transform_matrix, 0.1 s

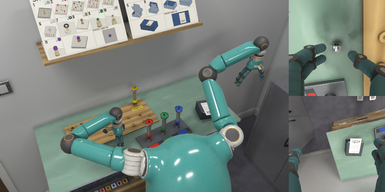R 341 -490 405, 0 0 -100, 0 100 0, 126, tips 0 -75 146, 12 74 147, -12 74 147. L 405 251 55, 1 0 -100, 100 3 1, 39, tips 0 29 146, 12 -27 147, -12 -28 147. Base. Camera -671 374 1376, 72 -19 -67, -26 -96 -1
right matrix: -1.000 0.001 0.003 0.341 0.001 1.000 -0.002 -0.490 -0.003 -0.002 -1.000 0.405; gripper: 0.126; thumb: 0.000 -0.075 0.146; index: 0.012 0.074 0.147; middle: -0.012 0.074 0.147
left matrix: -0.026 1.000 0.005 0.405 1.000 0.026 0.003 0.251 0.003 0.005 -1.000 0.055; gripper: 0.039; thumb: 0.000 0.029 0.146; index: 0.012 -0.027 0.147; middle: -0.012 -0.028 0.147
base: 0.000 0.000 0.000

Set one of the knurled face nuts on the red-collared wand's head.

left matrix: -0.044 0.999 -0.004 0.405 0.999 0.044 0.002 0.251 0.003 -0.003 -1.000 0.046; index: 0.012 -0.027 0.146; middle: -0.012 -0.027 0.147
